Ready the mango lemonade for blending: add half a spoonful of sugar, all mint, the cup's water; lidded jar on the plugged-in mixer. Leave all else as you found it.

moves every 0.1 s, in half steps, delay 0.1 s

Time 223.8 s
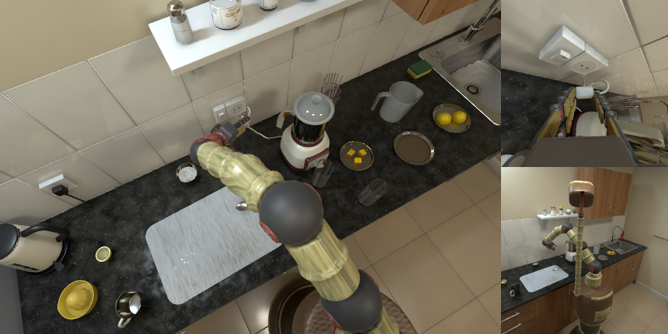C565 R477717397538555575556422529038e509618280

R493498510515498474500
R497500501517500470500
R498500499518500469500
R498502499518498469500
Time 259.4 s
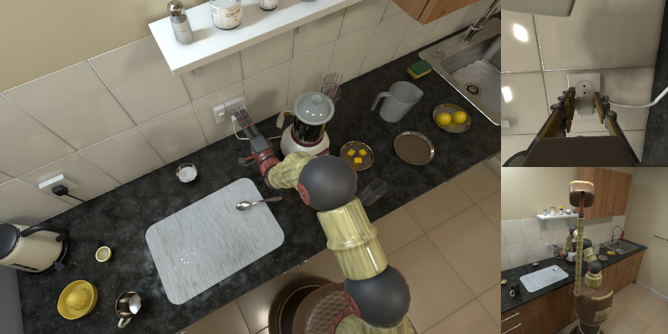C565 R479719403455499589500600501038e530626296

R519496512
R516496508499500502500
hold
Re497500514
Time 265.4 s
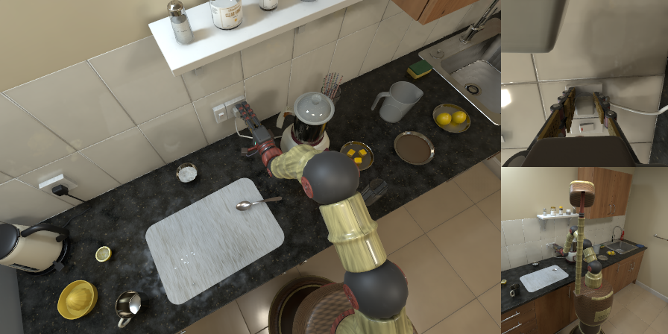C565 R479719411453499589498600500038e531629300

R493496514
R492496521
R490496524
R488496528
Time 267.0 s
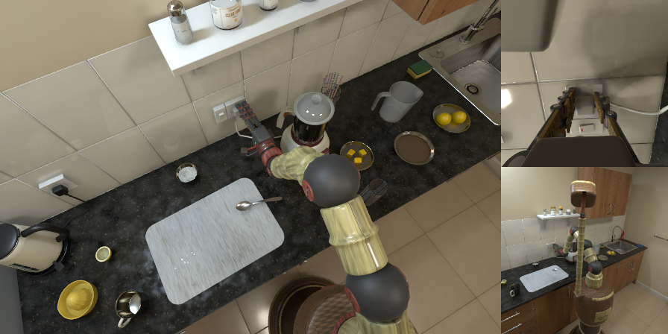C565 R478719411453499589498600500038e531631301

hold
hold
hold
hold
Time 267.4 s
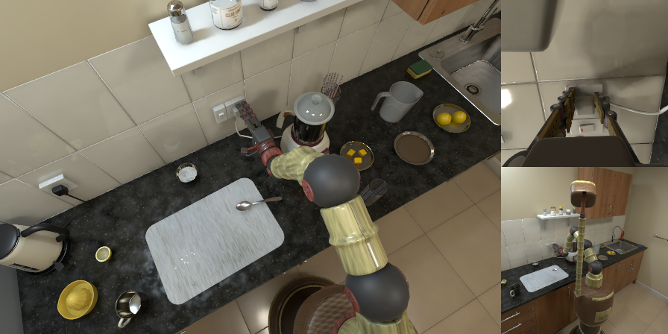C565 R478719411453499589498600500038e531631301

hold
hold
hold
hold
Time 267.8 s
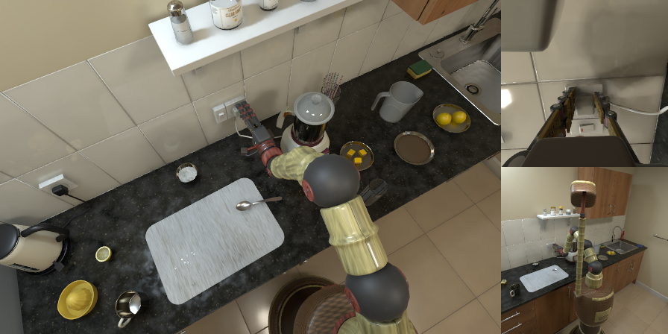C565 R478719411454499589498600500038e531631301

hold
hold
hold
hold
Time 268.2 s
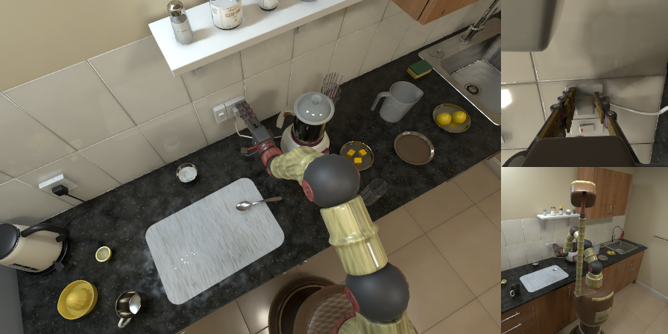C565 R478719411454499589498600500038e531631301

hold
hold
hold
hold
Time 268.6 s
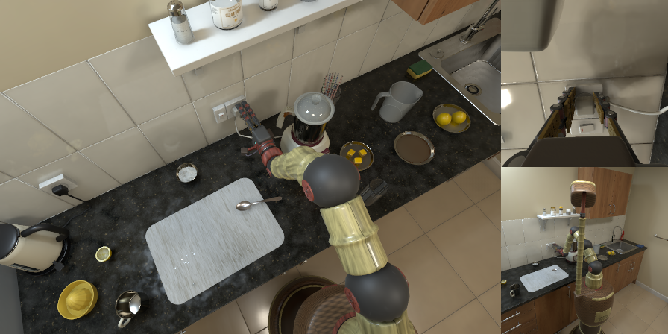C565 R478719411454499589498600500038e531631301

hold
hold
hold
hold
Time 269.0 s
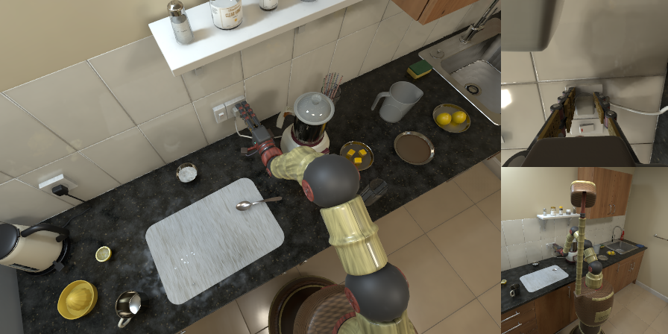C565 R478719411454499589498600500038e531631301

hold
hold
hold
hold
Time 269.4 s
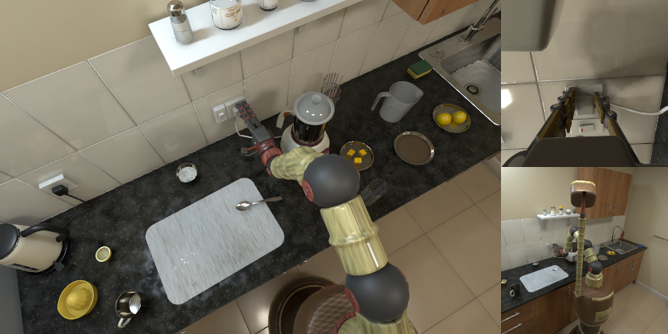C565 R478719411454499589498600500038e531631301

hold
hold
hold
hold
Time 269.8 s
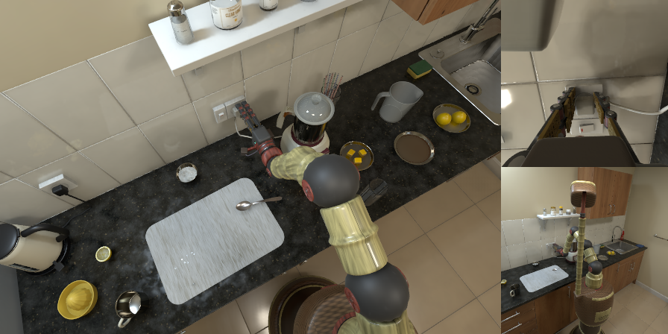C565 R478719411454499589498600500038e531631301

hold
hold
hold
hold
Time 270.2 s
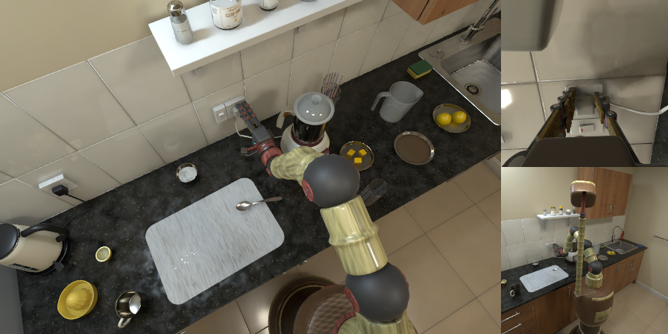C565 R478719411454499589498600500038e531631301

hold
hold
hold
R494498513498502499500
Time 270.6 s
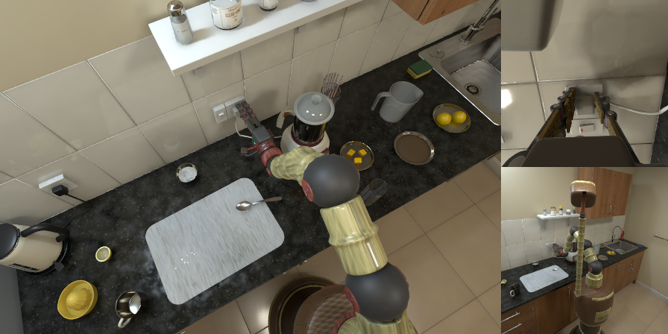C565 R478719411454499589498600500038e531631301

R491496518
hold
R494496517
R496496513
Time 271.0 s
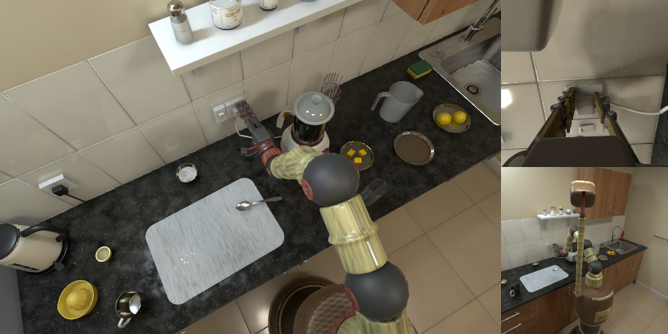C565 R478719411454498589498600500038e531631301

R497496510
R497496505
R498496504
R499496502
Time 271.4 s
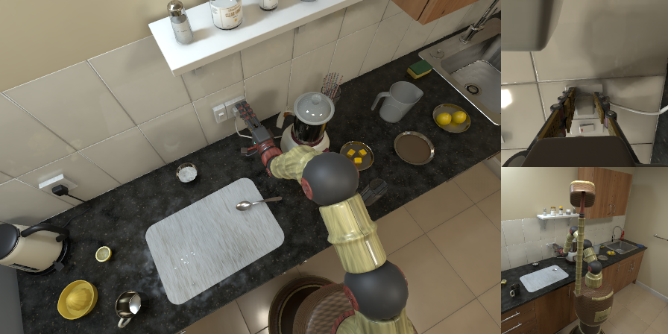C565 R478719411454498589498600500038e531630300

hold
hold
hold
hold
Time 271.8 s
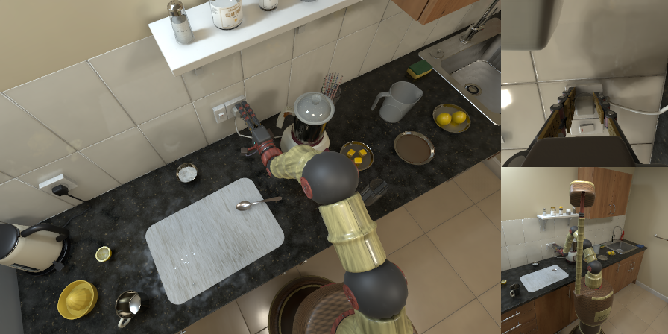C565 R478719411454499589498600500038e531630300

hold
hold
hold
hold
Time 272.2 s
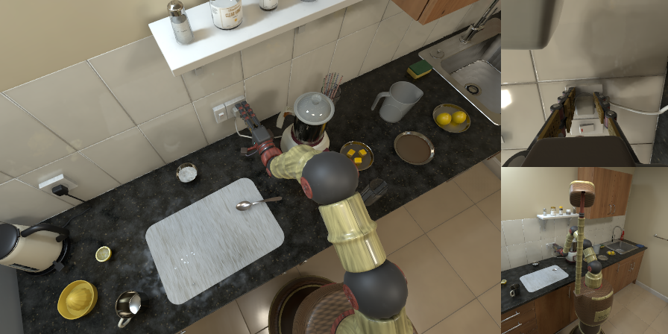C565 R478719411454499589498600500038e531629300

hold
hold
R501496503
hold
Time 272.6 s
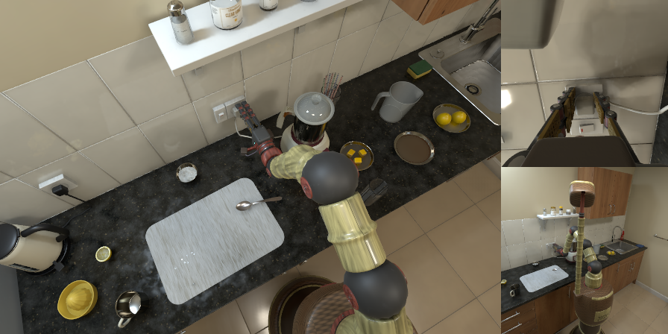C565 R478719411454499589498600500038e531629300

hold
hold
hold
hold
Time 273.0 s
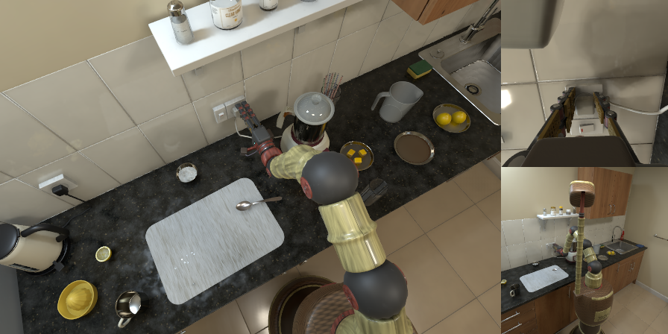C565 R478719411454499589498600500038e531629300

hold
hold
hold
hold
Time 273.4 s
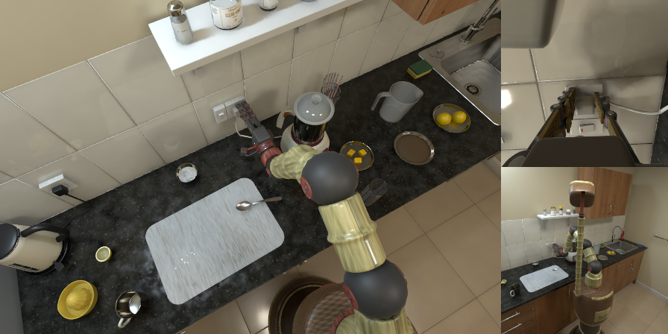C565 R478719411454499589498600500038e531629300

hold
hold
hold
hold
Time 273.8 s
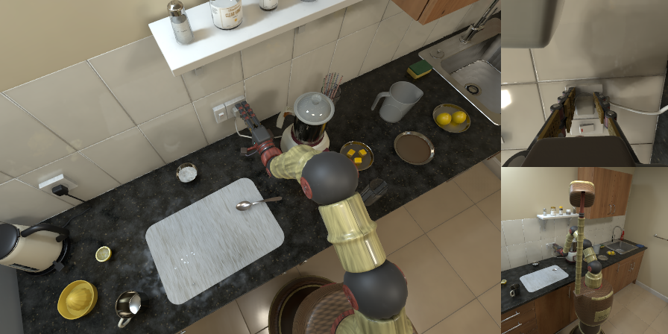C565 R478719411454499589498600500038e531629300

hold
hold
hold
hold
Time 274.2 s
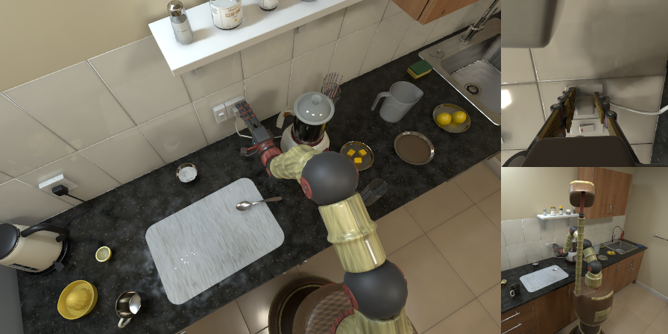C565 R478719411454499589498600500038e531629300

hold
hold
hold
hold
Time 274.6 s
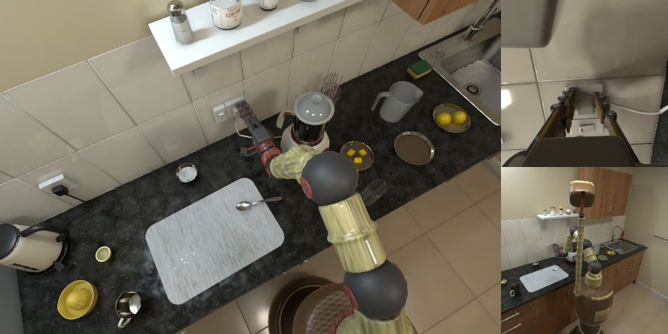C565 R478719411454499589498600500038e531629300

hold
hold
R503496499
R504496497
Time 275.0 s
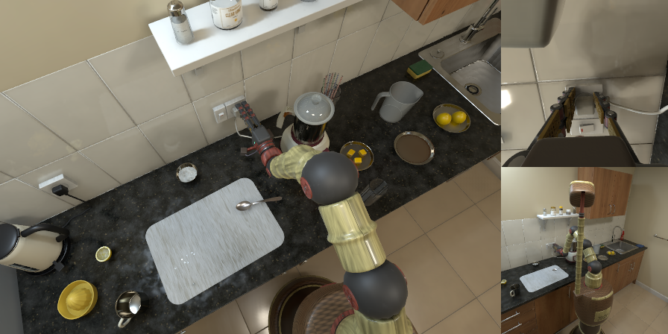C565 R478719411454499589498600500038e531629300

R505496494
R507496490
hold
hold
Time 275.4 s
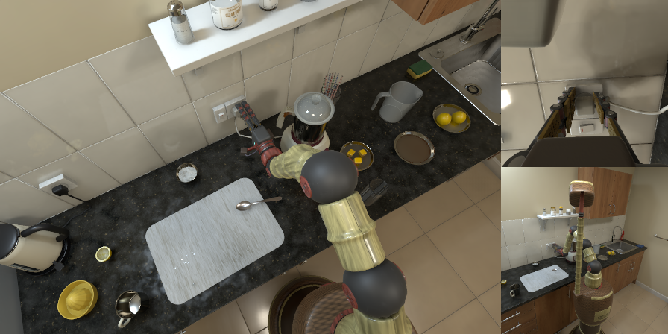C565 R478719411454499589498600500038e531629299

hold
hold
hold
hold
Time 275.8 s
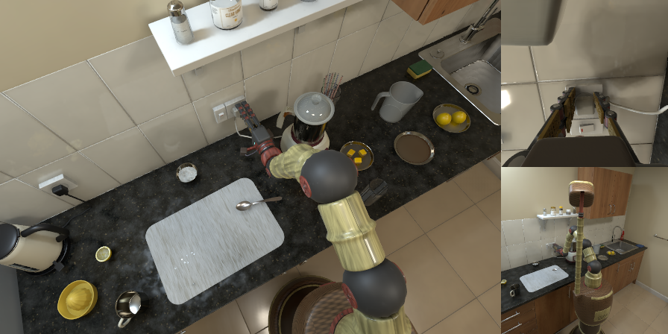C565 R478719411454499589498600500038e531628299

hold
hold
hold
hold
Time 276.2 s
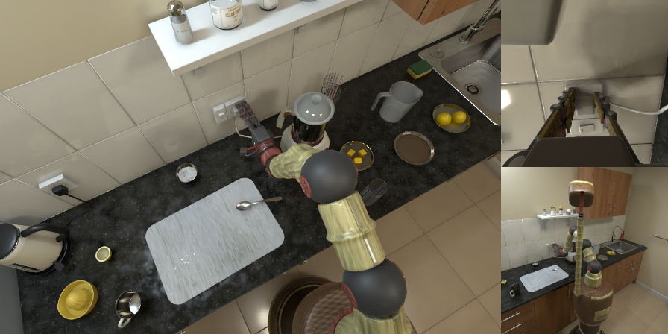C565 R478719411454499589498600500038e531628299

R504496497
hold
hold
hold
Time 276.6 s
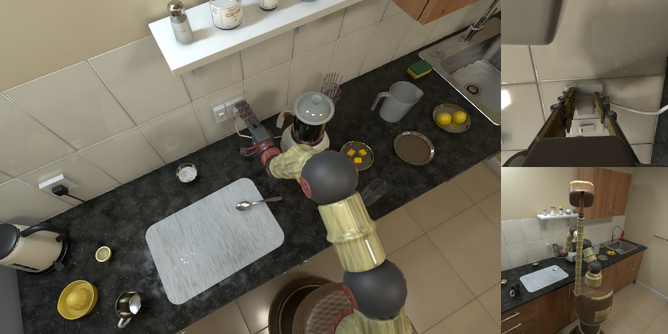C565 R478719411454500589498600500038e531628299

hold
R503496499
hold
hold
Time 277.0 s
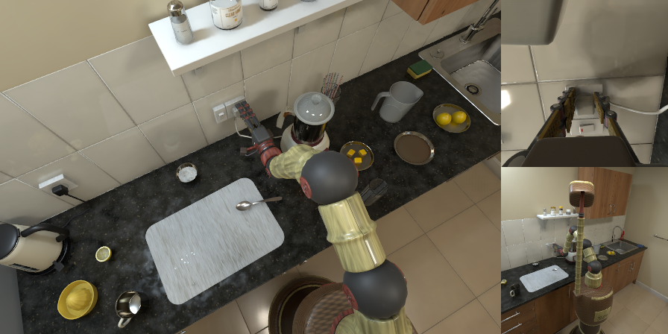C565 R478719411454500589498600500038e531629299

hold
R503496499500500500510
R503496499500500500508
hold
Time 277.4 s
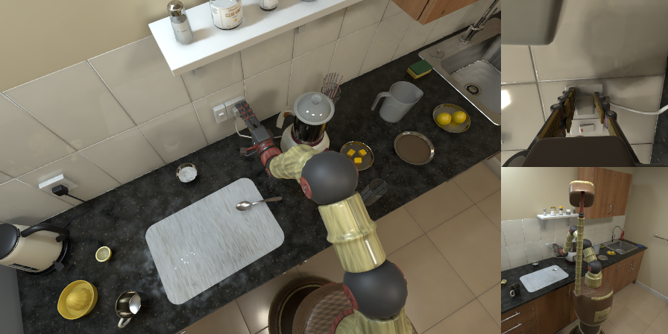C565 R478719411454499589498600500038e531629299

hold
hold
hold
hold
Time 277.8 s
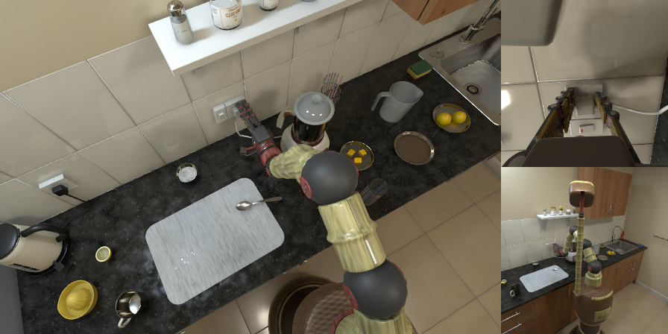C565 R478719411454500589498600500046e531629299

hold
hold
hold
hold
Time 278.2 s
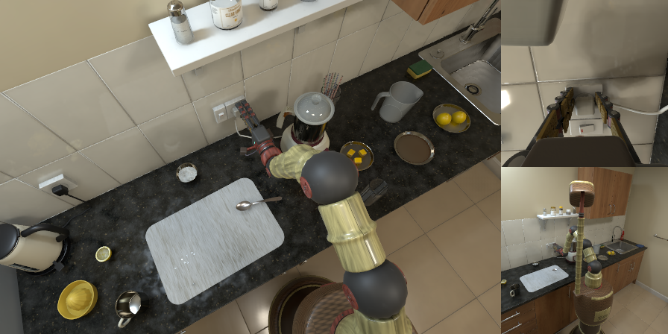C565 R478719411454500589498600500046e531629299

hold
R504496491
R512496477
R520496459
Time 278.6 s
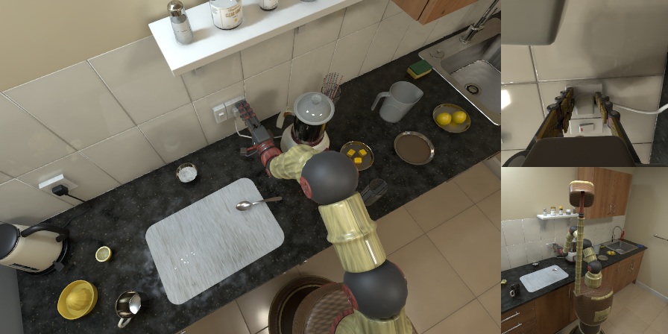C565 R479719410454500589498600500046e531628299

R526492444
R525490432500500500524
R520482423
R515478416
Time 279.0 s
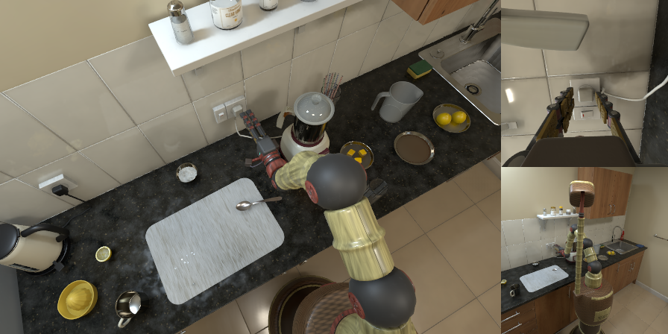C565 R484718397455500589498600499046e533623295

R511472414
R509470415
R509468415
R510470418
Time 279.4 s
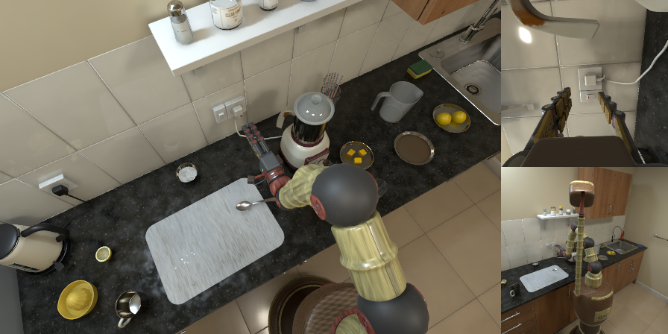C565 R485713379454500589499600499062e533615286

R509470424
R505476436
R505482453
R503488470
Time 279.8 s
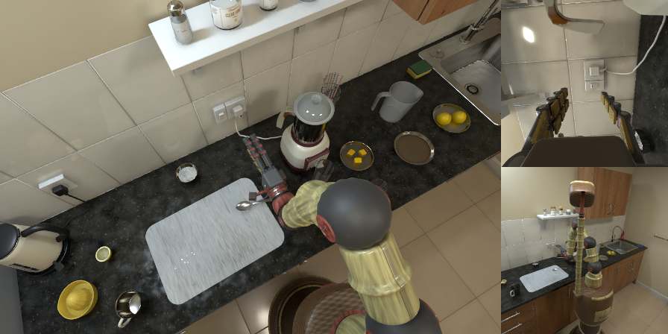C565 R487708363455500589499600499070e533607276

hold
hold
R503496499
hold
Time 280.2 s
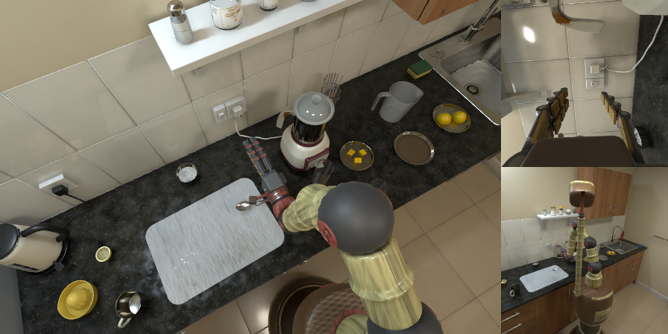C565 R487707361455500589498600499070e533606274

hold
hold
hold
hold
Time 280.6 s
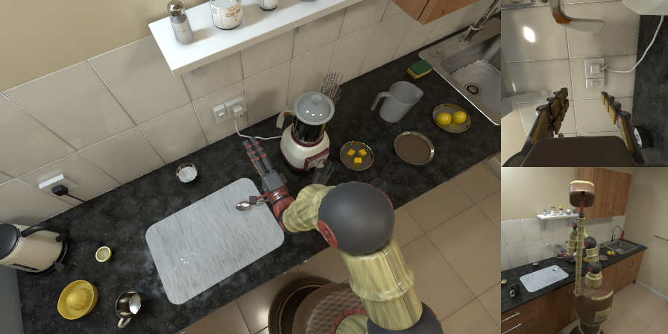C565 R487707361454500589498600499070e533606274

hold
hold
hold
hold
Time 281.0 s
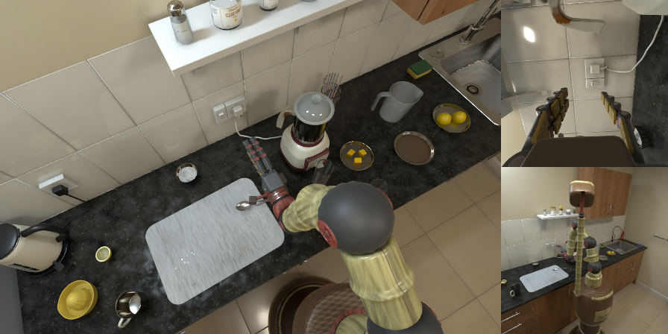C565 R487707361454500589498600499070e533606274

hold
hold
hold
hold
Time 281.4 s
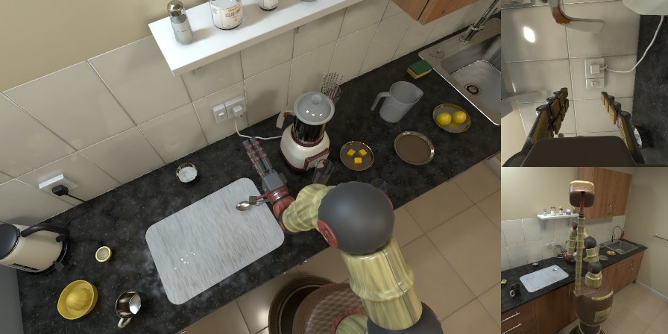C565 R487707361454500589498600499070e533606274

hold
hold
hold
hold
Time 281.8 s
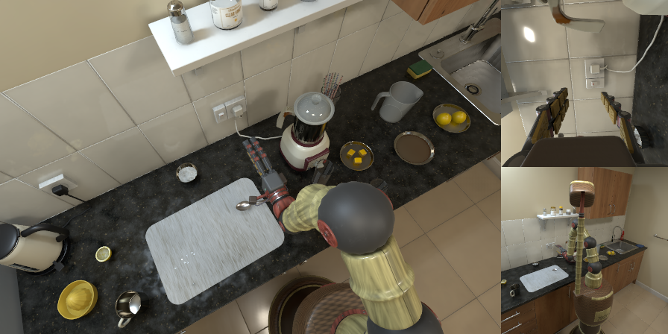C565 R487707361454500589498600499070e533606274

hold
hold
hold
hold
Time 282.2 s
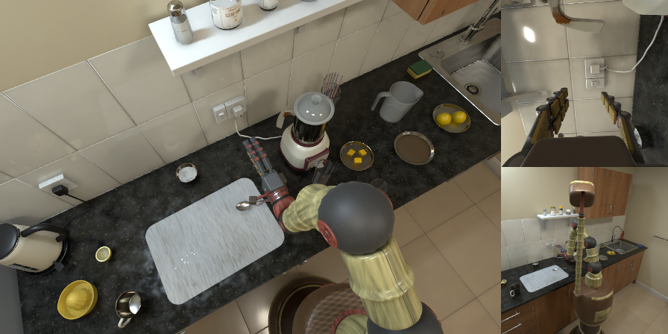C565 R487707361454500589498600499070e533606274

hold
hold
hold
hold
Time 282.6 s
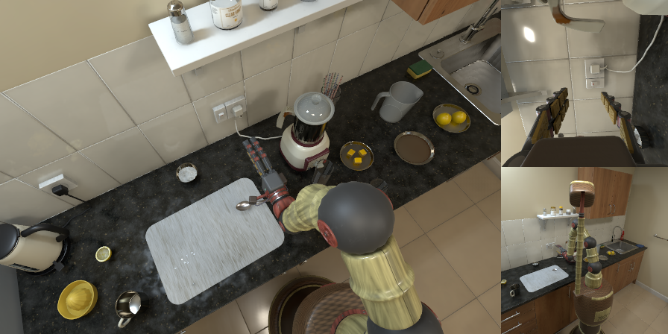C565 R487707361454500589498600499070e533606274

hold
hold
hold
hold
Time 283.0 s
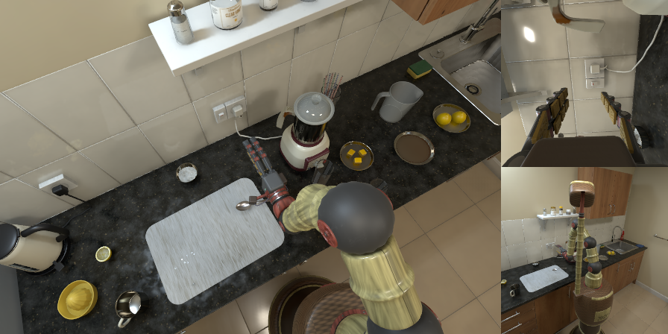C565 R487707361454500589498600499070e533606274

hold
hold
hold
hold
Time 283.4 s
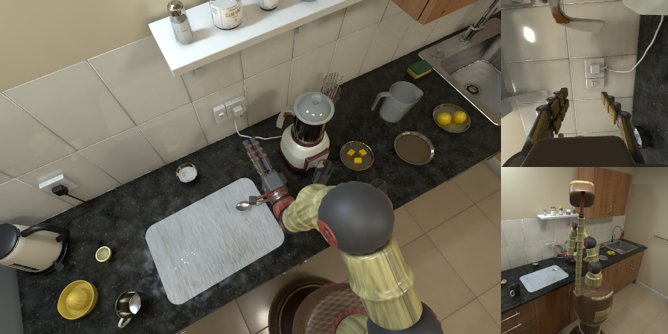C565 R487707361454500589498600499070e533606274

hold
hold
hold
hold
